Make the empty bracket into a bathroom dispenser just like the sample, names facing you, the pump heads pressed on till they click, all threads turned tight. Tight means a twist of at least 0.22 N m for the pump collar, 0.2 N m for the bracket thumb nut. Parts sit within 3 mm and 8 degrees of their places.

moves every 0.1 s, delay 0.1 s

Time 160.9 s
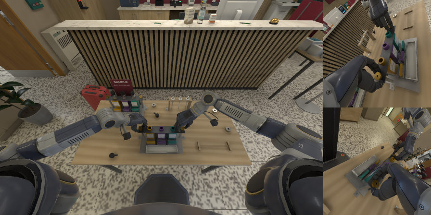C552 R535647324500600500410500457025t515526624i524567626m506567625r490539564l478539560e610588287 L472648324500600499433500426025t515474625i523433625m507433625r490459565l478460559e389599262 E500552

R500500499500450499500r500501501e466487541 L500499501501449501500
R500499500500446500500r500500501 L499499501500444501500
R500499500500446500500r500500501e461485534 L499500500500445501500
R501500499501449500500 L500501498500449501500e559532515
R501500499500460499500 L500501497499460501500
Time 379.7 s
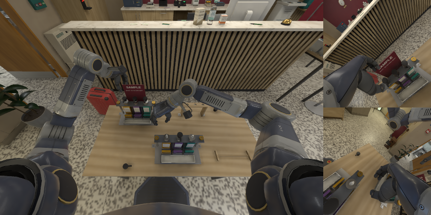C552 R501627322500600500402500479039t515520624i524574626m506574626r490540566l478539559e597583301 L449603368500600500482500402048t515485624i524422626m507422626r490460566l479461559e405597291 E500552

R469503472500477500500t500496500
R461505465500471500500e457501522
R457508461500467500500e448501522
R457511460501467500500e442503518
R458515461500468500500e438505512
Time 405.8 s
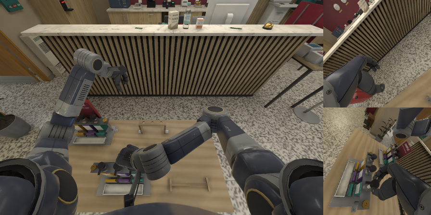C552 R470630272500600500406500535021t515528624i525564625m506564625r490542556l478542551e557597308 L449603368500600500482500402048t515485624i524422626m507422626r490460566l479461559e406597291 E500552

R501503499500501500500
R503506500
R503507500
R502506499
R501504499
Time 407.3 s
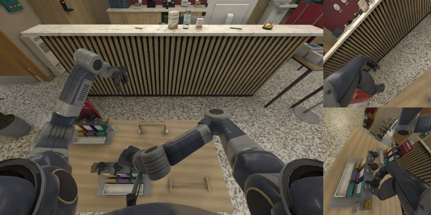C552 R471635273499600500407500536021t516528624i523564625m506563624r490543556l478542551e560600307 L449603368500600500482500402048t515485624i524422626m507422626r490460566l479461559e405597292 E500552

R501509500e503500500
R502508500t502532487i498483494
R501509499500501499500
hold
hold
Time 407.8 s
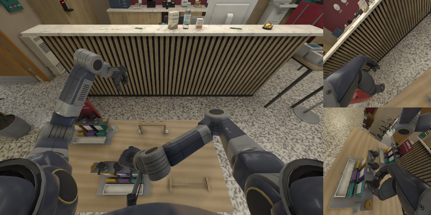C552 R471636273499600500407499536021t516528624i524564625m506563624r490543556l478542551e560600307 L449603368500600500482500402048t515485624i524422626m507422626r490460566l479461559e405597292 E500552

R501504500
R501500499
R501498499
R501497499
hold
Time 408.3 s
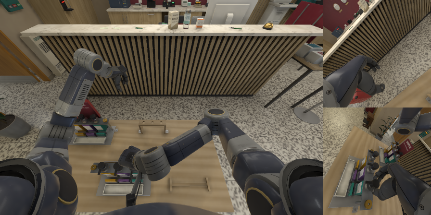C552 R471635272500600500407500537021t516528624i524564625m506563625r490543556l478542551e560599307 L449603368500600500482500402048t515485624i524422626m507422626r490460566l479461559e406597291 E500552

hold
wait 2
R501500499t501517495i499491497m500492497
R501502499t501500500i500500501m500499500
R501503499t500499500i500502500m500501500
Rt500498500i500503500m500503500
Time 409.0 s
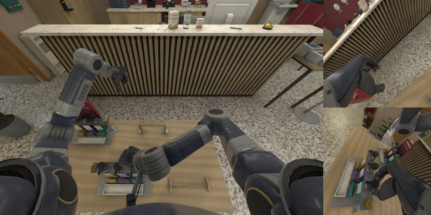C552 R471635273500600500407500536024t516526624i524565626m506564625r490543556l478542551e560600307 L449603368500600500482500402048t515485624i524422626m507422626r490460566l479461559e406597291 E500552

Rt500497500i500504500m500504500
R501499499t500494500i500508500m500508500r500499502l500499501
R501490499m500507500r501497503l501498505
R501482499t499497500r500498506l500499503
R501482499i500501500r500499504l501498506
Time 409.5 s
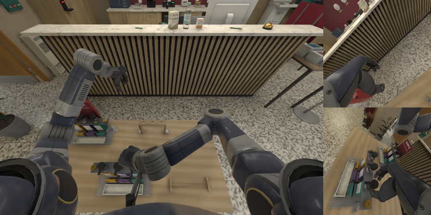C552 R471632273500600500407500537038t516520624i524573626m506573625r490540559l478540554e559598307 L449603368500600500482500402048t515485624i524422626m507422626r490460566l479461559e406597291 E500552

R501487499e496491505
R501492499r500500502
R501496498r500500502l500500502
R501498499r500500502
Rr500500502
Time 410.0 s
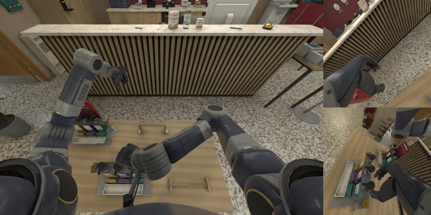C552 R471628273500600500407500536038t515520624i524573626m506573625r490540563l478539559e557596309 L449603368500600500482500402048t515485624i524422626m507422626r490460566l479461559e406597291 E500552

Rr500500502
Rr500500502
hold
Rr500500501
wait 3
R505489501500502500500t500492500i500509500m500509500
R510478506500505500500t500489500i500511500m500511500
R520473515501512500500
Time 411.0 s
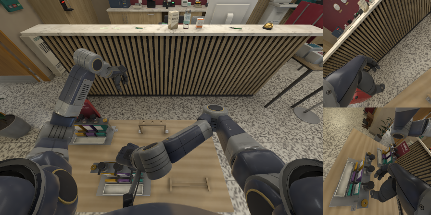C552 R472624273500600500408500539046t515516624i524578626m506578625r490540566l478539559e557594310 L449603368500600500482500402048t515485624i524422626m507422626r490460566l479461559e406597291 E500552

R531473523500519500500t500495500
R539477530500523500500e529492501
R543482534500526500500e534493498
R545487535500528499500e537491497
R545491535500528499500e544474499
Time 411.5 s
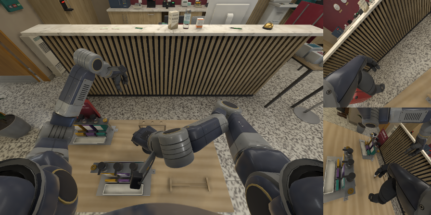C552 R491612289499600500430500572060t515509624i524584626m506584625r490540566l478539559e573590309 L449603368500600500482500402048t515485624i524422626m507422626r490460566l479461559e406597291 E500552

R545494535500528499500e551458498
R546496536500528499500e550464490
R545499535500528500500e546472483
R545501535500528500500e539484479
R545505535501528499500e532497478
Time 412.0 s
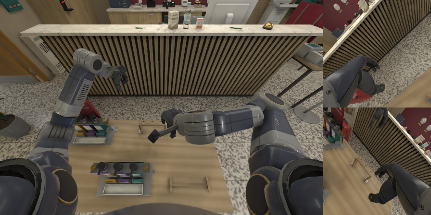C552 R516610309499600500477500597060t515509624i524584626m506584625r490540566l478539559e598574302 L449603368500600500482500402048t515485624i524422626m507422626r490460566l479461559e405597291 E500552

R543509535501527499500e527505478
R539514532500525499500e520507481
R534518527500522499500e516508484
R523518518501514500500
R511515508501507500500
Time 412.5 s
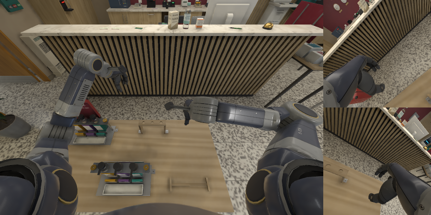C552 R537617326500600500523500597060t515509624i524584626m506584625r490540566l478539559e609578292 L449604368500600500482500402048t515485624i524422626m507422626r490460566l479461559e405597291 E500552

R504510502
R500505499
hold
hold
hold
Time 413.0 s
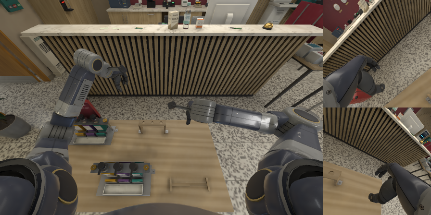C552 R539621327500600500527500596060t515509624i524584626m506584625r490540566l478539559e609580291 L449604368500600500482500402048t515485624i524422626m507422626r490460566l479461559e405597291 E500552

hold
hold
R500499499
hold
hold
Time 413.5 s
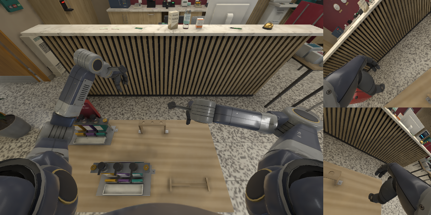C552 R539621327500600500527500596060t515509624i524584626m506584625r490540566l478539559e609580291 L449604368500600500482500402048t515485624i524422626m507422626r490460566l479461559e405597291 E500552

hold
hold
hold
hold
hold
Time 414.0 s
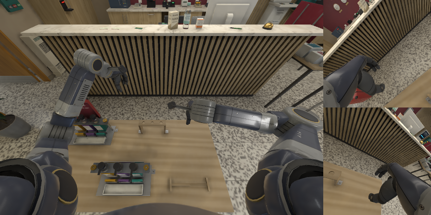C552 R539621327500600500527500596060t515509624i524584626m506584625r490540566l478539559e609580291 L449604368500600500482500402048t515485624i524422626m507422626r490460566l479461559e405597291 E500552

done
